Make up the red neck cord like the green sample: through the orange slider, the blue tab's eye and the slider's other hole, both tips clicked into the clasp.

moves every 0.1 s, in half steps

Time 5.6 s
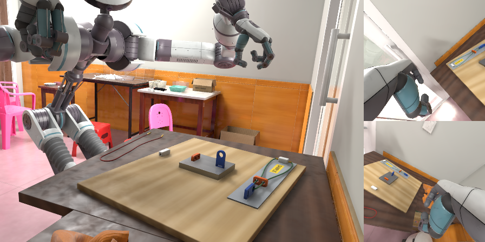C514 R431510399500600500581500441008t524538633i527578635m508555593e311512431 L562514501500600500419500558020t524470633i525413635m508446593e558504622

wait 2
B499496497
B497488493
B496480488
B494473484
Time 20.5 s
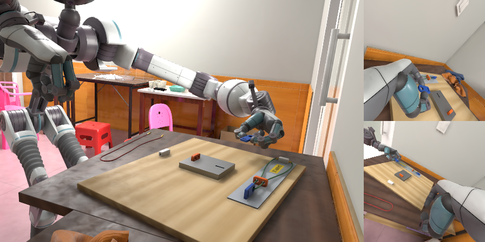C514 R431535411509600504586494450008t524538633i527578635m508555593e290457418 L549560440428537441436500577007t524463633i527426635m509445579e531542599

R474500474504512494500e461526511
R474500476504512494500e463532509
R474502478507514492500e465538509
R476504478507514492500e465538509
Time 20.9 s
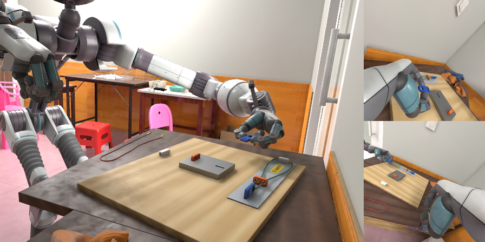C514 R426534406514599507581492442008t524538633i527578635m508555593e282464420 L550560440428537441436500577007t524463633i527426635m509445579e531542599

R477506480509512493500e469542508
R479508482509512493500e469542508
R483510487509510493500e471544506
R485512489509510493500e476548504
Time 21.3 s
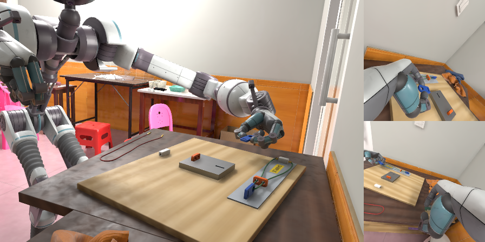C514 R422536403520597511575492435008t524538633i527578635m508555593e275473422 L549560440428537441436500577007t524463633i527426635m509445579e531542599

R489512491511510493500e478552502
R494514494511510491500e484556501
R498516498511508491500e484556501
R502516500511508491500e488558499
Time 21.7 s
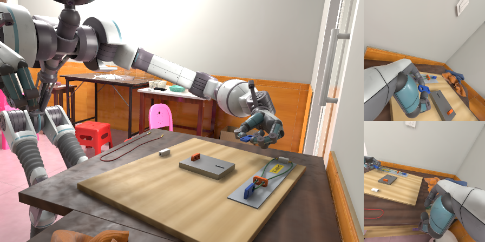C514 R420539401527595517570492429008t524538633i527578635m508555593e271485422 L549560440428537441436500577007t524463633i527426635m509445579e531542599

R508516505511506491500e494562496
R514516507511504491500e496562494
R517516511513504491500e503562492
R523516514513502491500
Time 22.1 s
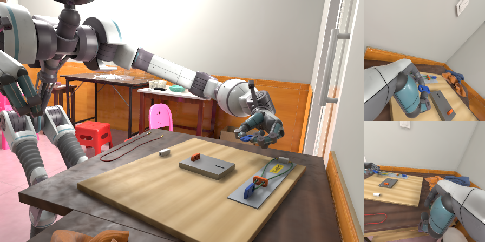C514 R423542403534591523567494426008t524538633i527578635m508555593e271497421 L549560440428537441436500577007t524463633i527426635m509445579e531542599

R529516518513502491500e515566487
R534516523513500491500e519560485
R538512527511498491500e527560484
R544512531511496493500e532558480
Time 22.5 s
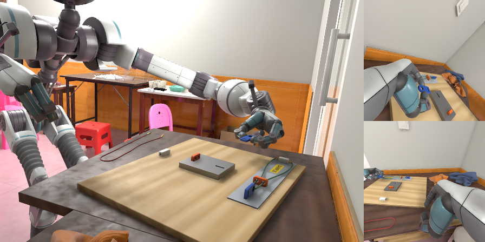C514 R429544407540586531567496426008t524538633i527578635m508555593e275510418 L549560440428537441436500577007t524463633i527426635m509445579e531542599

R548510534513496493500e538552479
R552506536511494493500e544548477
R553504542511494493500e548546477
R557504546508492495500e556540474
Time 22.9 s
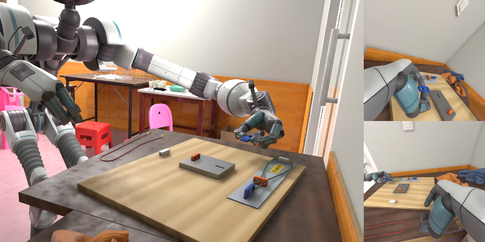C514 R440546415543581539569498428008t524538633i527578635m508555593e283520414 L549560440428537441436500577007t524463633i527426635m509445579e531542599

R558500550508492495500e558534474
R560498553506490496500e562530472
R560496557506490496500e566526473
R560494559504488496500e568520473
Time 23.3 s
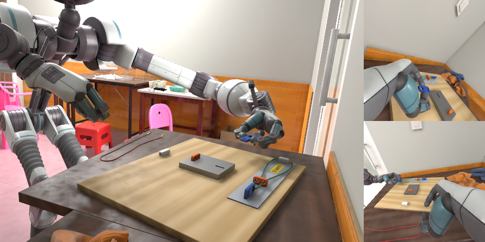C514 R452546426542578546574500433008t524538633i527578635m508555593e296527408 L549560440428537441436500577007t524463633i527426635m509445579e531542599

R560492561504488498500e570516473
R558490562502488498500e572506473
R555490566502486500500e574500473
R553490568500486500500e576494475
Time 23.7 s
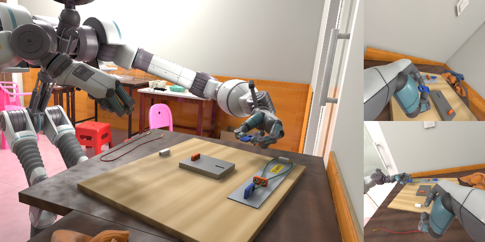C514 R463544439539577551580501439008t524538633i527578635m508555593e311529403 L549560440428537441436500577007t524463633i527426635m509445579e531542599

R551490568500486500500e576488477
R547490568498486502500e574482477
R543490567496486502500e580476482
R541492567494486504500e578472482
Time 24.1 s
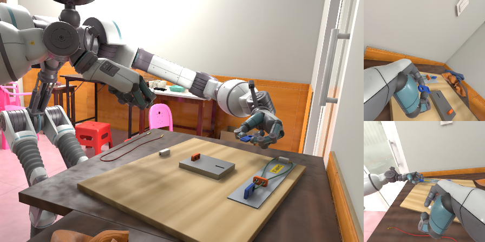C514 R473542453533578554585501448008t524538633i527578635m508555593e327525398 L549560440428537441436500577007t524463633i527426635m509445579e531542599

R537494567494488504500e575466485
R535494565492488503500e575462487
R532494562492488503500e575456491
R528498558490488505500e569454491 Lt501494497i501505498m500499500
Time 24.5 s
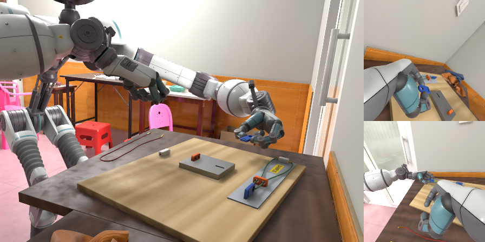C514 R480541467526581553589501455008t524538633i527578635m508555593e343518395 L549560440428537441437500577007t524463633i527426635m509445579e531542599

R524500554490488505500e567450495
R520500552488490505500e566448499
R519502547488490505500e560446500
R517502543486492505500e558442502
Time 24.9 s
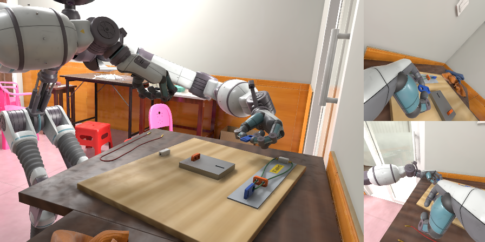C514 R485542477519586547593501462008t524538633i527578635m508555593e356507395 L549560440428537441436500577007t524462633i527426635m509444578e531542599

R513506539485492507500e556442504
R511508537485492507500e556440508
R510508531485492507500e549440510
R508508527486494505500e547440513
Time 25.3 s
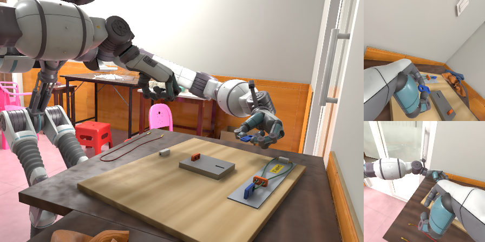C514 R487543484512591539595501468008t524538633i527578635m508555593e367495396 L550560440428537441436500577007t524462633i527426635m509444578e531542599

R506508523484496505500e543440513
R505508518484496505500e543442517
R505508514484496505500e537440517
R503510510486496505500e533446516
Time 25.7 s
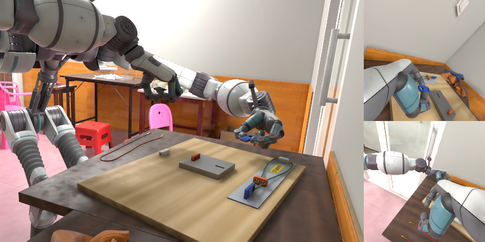C514 R488545488509595531595501470008t524538633i527578635m508555593e375484399 L549560440428537441436500577007t524462633i527426635m509444578e531542599

R503508508486498505500e531444518
R502508504486498505500e529446520
R502508502486498505500e527450520
R500506500486498503500e521450520
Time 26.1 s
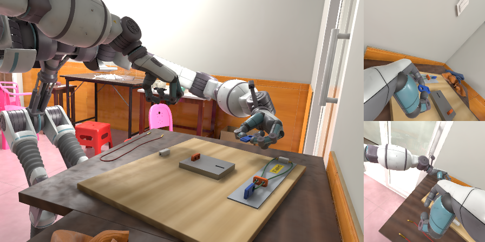C514 R489547489504598520596501472008t524538633i527578635m508555593e381473403 L549560440428537441436500577007t524462633i527426635m509444578e531542599

R500506498486500503500e521452520
R500506496488500503500e519458519
R500504494488500503500e517460519
R500504494488500503500e515464517
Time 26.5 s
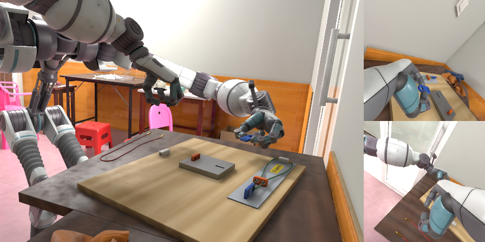C514 R489548488503599513596501472008t524538633i527578635m508555593e385464407 L549560440428537441436500577007t524462633i527426635m509444578e531542599

R500504494490500503500e515468517
R500504494492500501500e511468517
R498502494492500501500e509472515
R498502494492500501500e507476513
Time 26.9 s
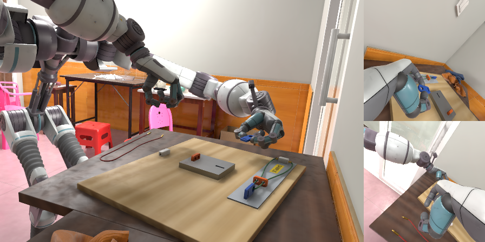C514 R488549487501600505596500472008t524538633i527578635m508555593e387458410 L549560440428537441436500577007t524462633i527426635m509444578e531542599

R500502494494500502500e507484511
R500502494494500502500e507484511
Re505488508
R500500498496500500500
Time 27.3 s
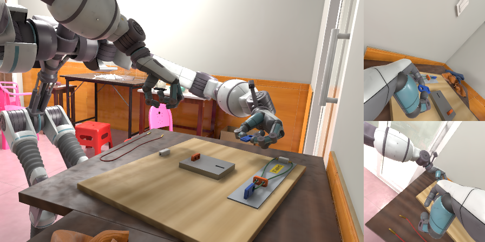C514 R488550485500600501596500472008t524538633i527578635m508555593e388455412 L550560440428537441436500577007t524462633i527426635m509444578e531542599

hold
hold
hold
R498520500e507530490
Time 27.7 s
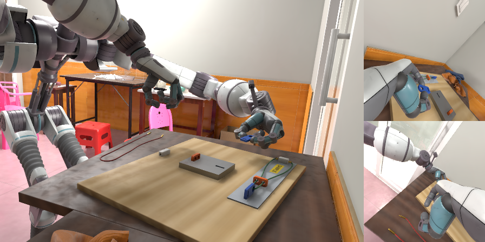C514 R488550485500600500596500472008t524538633i527578635m508555593e389455412 L549560440428537441436500577007t524462633i527426635m509444578e531542599

R498542500e511558481
R500564498e519570481
R500572498e521560487
R500564500e519542493
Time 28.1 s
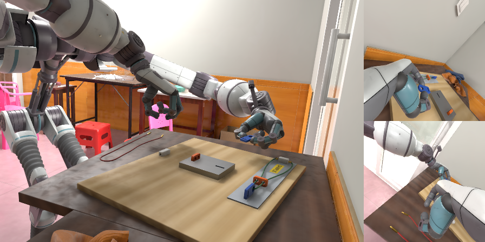C514 R488559485500600500596500472008t524538633i527578635m508555593e392466409 L549560440428537441436500577007t524462633i527426635m509444578e531542599

R498548500500502500500e512530495
R500524500e508522497
Re502506498
hold
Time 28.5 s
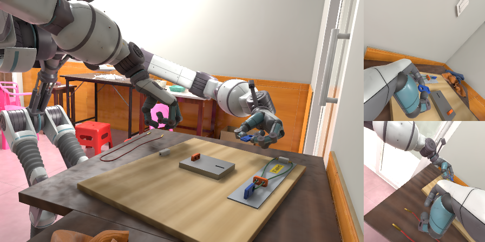C514 R488567485500600500596500471008t524538633i527578635m508555593e394471409 L550560440428537441436500577007t524462633i527426635m509444578e531541599

hold
hold
R500500500
hold
hold
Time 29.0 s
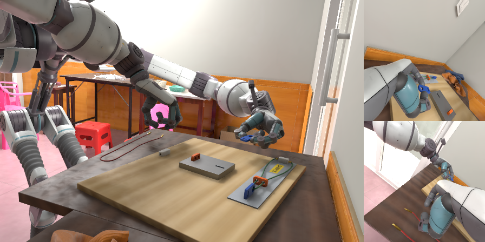C514 R488567485500600500596500471008t524538633i527578635m508555593e394470409 L549560440428537441436500577007t524462633i527426635m509444578e531542599

R503512518500502500500
R504524534500506500500
R503532540500508500500
R502532532500508500500
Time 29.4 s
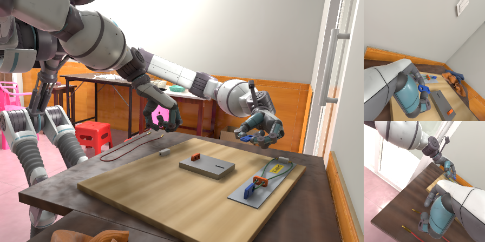C514 R489572491500600500595500467008t524538633i527578635m508555593e400474411 L550560440428537441436500577007t524462633i527426635m509444578e531542599

R501528520
R499524508e516514505
R500518500e508508503
R500514500e504506500
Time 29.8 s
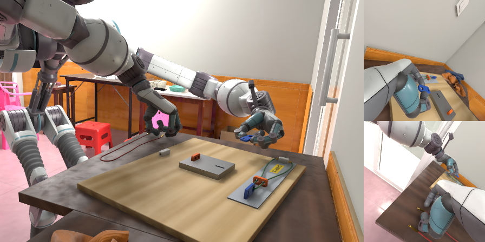C514 R489576493500600500594500466008t524538633i527578635m508555593e404477412 L549560440428537441436500577007t524462633i527426635m509444578e531541599

R500510500
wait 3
R500504500
R500506500i499501501
hold
R500506500i499501502
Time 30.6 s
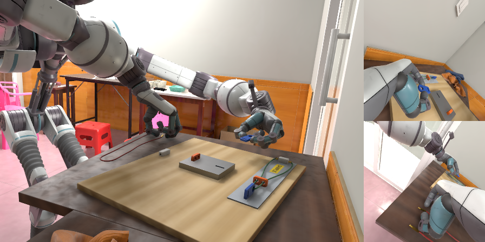C514 R489577493500600500594500466007t524538633i526578634m508555593e404478412 L549560440428537441436500577007t524462633i527426635m509444578e531542599

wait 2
R500504500t500504500i500498501 Lt502495499
R498502500t500505500i500496501
hold
Rt500503500i501496501
